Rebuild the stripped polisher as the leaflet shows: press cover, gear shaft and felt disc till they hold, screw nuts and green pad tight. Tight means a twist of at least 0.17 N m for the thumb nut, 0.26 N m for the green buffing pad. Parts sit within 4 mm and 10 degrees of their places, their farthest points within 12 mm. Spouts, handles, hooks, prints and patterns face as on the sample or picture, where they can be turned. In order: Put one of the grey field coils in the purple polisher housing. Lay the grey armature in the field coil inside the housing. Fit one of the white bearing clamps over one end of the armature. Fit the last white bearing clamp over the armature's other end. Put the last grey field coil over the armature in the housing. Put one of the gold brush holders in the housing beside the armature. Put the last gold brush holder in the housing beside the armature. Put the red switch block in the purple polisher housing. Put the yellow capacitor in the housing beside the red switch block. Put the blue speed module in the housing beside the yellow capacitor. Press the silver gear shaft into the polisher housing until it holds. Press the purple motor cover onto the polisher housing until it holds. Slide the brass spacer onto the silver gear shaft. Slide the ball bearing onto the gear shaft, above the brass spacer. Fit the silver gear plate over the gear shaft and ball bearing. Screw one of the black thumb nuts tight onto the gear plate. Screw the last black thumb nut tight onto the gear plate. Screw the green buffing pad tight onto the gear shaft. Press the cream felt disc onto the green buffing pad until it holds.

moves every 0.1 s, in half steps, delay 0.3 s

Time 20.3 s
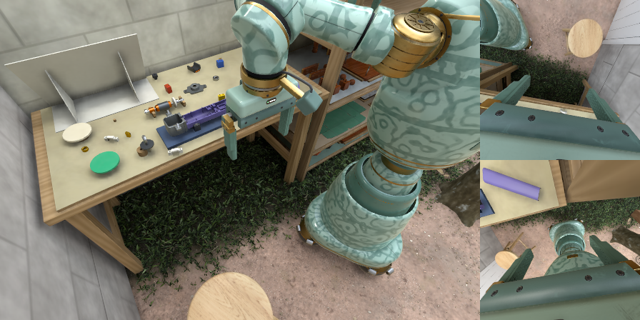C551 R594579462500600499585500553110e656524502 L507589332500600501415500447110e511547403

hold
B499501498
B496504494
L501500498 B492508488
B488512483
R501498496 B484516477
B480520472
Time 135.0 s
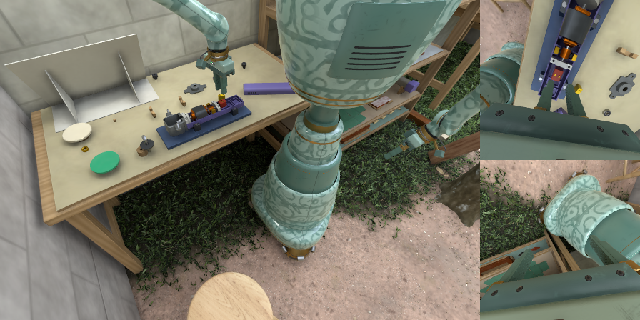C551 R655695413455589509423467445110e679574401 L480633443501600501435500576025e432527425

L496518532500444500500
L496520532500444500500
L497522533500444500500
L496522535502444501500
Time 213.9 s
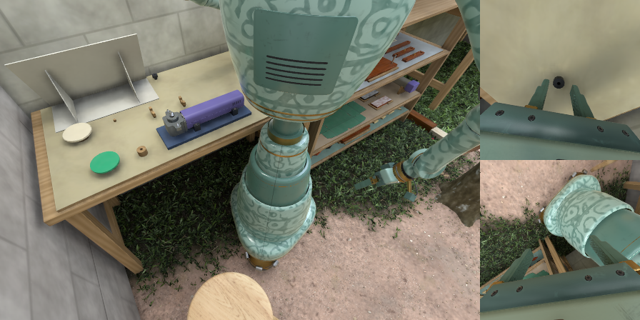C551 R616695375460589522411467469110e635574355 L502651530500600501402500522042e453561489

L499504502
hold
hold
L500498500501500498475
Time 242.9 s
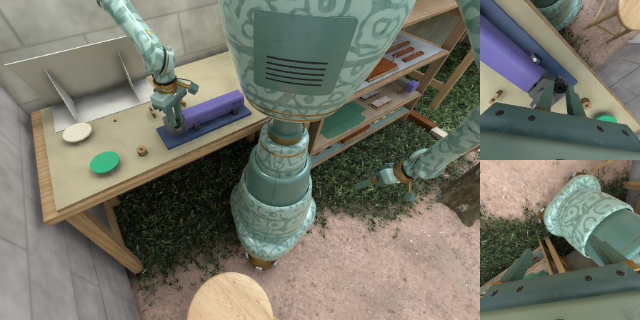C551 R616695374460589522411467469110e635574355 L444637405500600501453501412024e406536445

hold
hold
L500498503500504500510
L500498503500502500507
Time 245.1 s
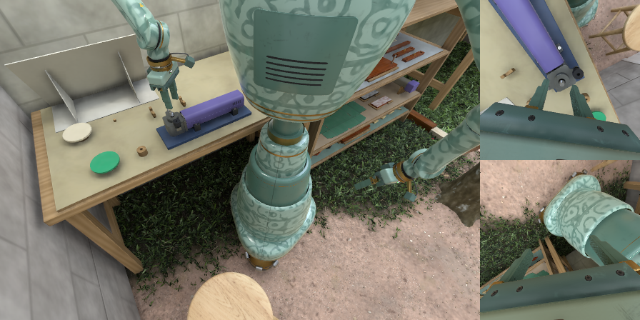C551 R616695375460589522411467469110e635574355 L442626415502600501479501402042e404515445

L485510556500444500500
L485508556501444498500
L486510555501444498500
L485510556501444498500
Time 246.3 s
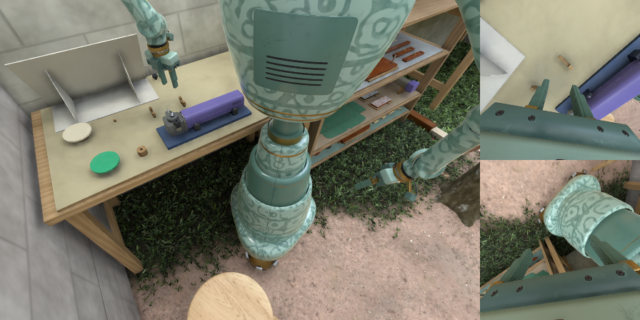C551 R616695374460589522411467469110e635574355 L431633454502600504591500458042e405510445

L485510556502444501500
L485510556503446500500
L485510556503446500500
L483508555502444501500
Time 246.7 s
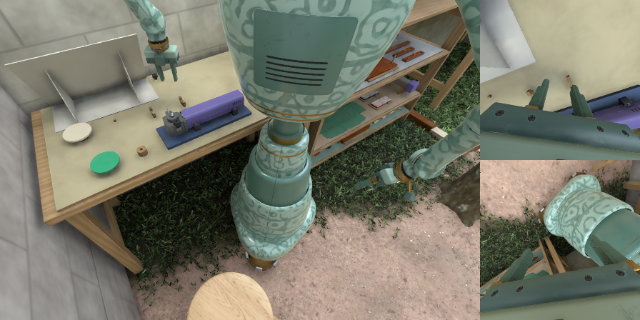C551 R616695375460589522411467469110e635574355 L427635466501600505600499501042e405513447

L483508555500444500500
L483510555500446500500
L483510555502446501500
L482510554502444501500
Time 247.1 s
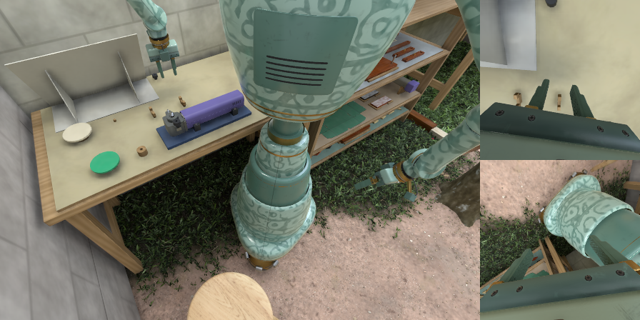C551 R616695375460589522411467469110e635574355 L425637477499600506593499537042e405518449

L480508550502444501500
L473508545500446503500
L465510539500446503500
L456510534502444501500
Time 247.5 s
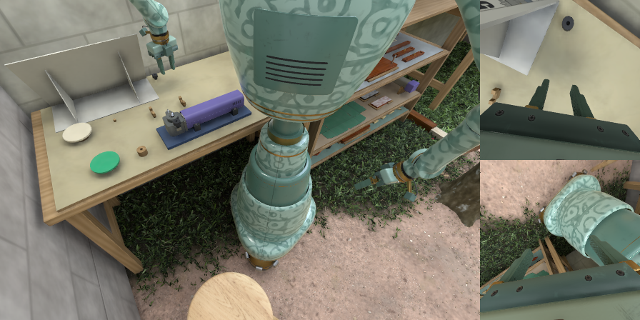C551 R616695375460589522411467469110e635574355 L420640491496600505564498576042e406524452

L450508530500444500500
L449508527499444502500
L451508528500444503500
L456508524502452501500
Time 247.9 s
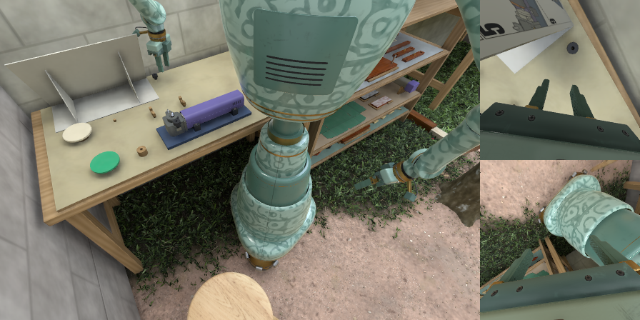C551 R616695375460589522411467469110e635574355 L413642500494600503527499596042e408530455

L464506521502460501500
L475504513500472503500
L485502506499484502500
L495500504
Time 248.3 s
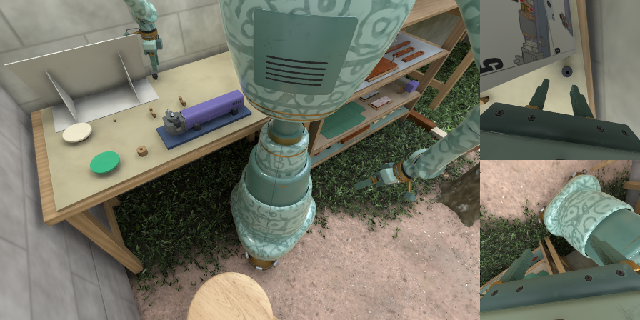C551 R616695375460589522411467469110e635574355 L402644506493600500486499599042e410536458

hold
L498500499
hold
hold
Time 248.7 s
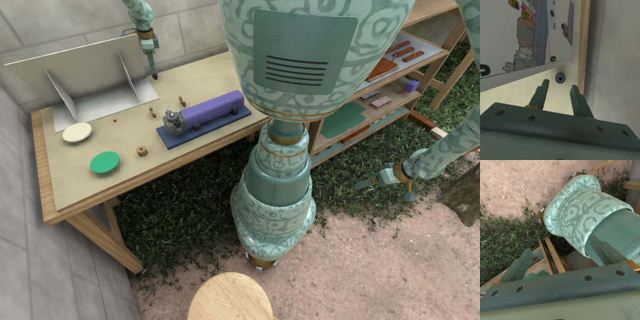C551 R616695375460589522411467469110e635574355 L398645508493600498471500596042e411538459

L500508500
L500518500e508508509
L498530499
L499538502
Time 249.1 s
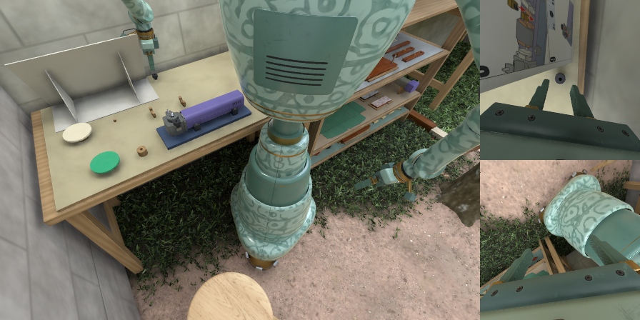C551 R616695375460589522411467469110e635574355 L398645508493600498471500596042e411538459

L497536500
L499528502
L500518500
L500510500
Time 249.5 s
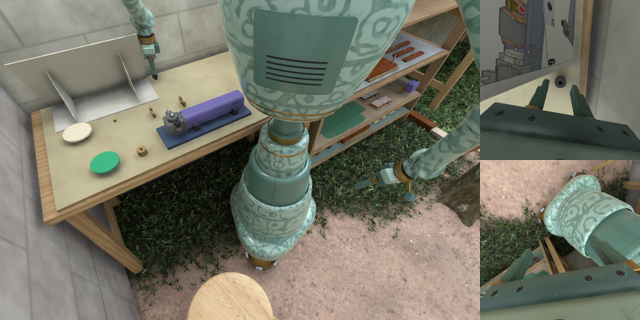C551 R616695375460589522411467469110e635574356 L398651508493600498471500596042e414543461

hold
L500500500502500501476
hold
L500498500500500500500
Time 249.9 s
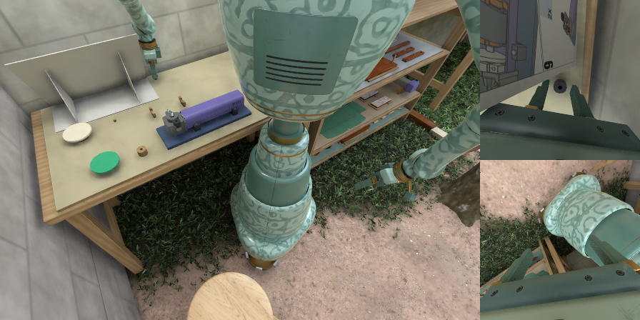C551 R616695375460589522411467469110e635574355 L398656508493600498471500596042e416547463

hold
L500498500500500500492
L500490500
L501478498
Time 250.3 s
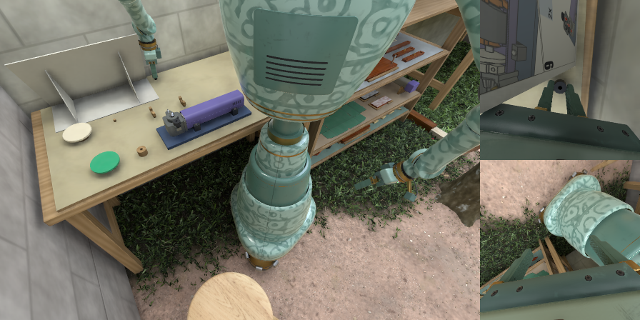C551 R616695375460589522411467469110e635574355 L398656508493600499471499596023e416547462

L506460499
L515448497
L533448493
L556454490
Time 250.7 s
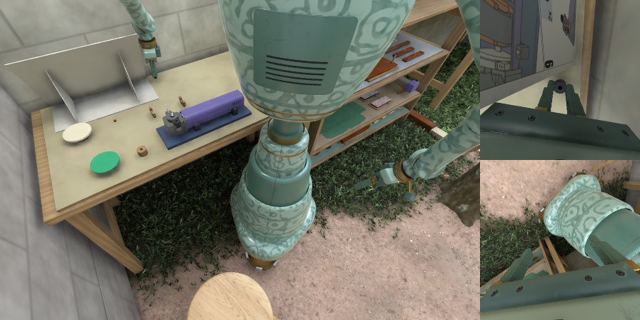C551 R616695375460589522411467469110e635574355 L398653508492600499471499596023e415545462

L578466487
L593476483
L602480482498498499500
L602480482498494499500
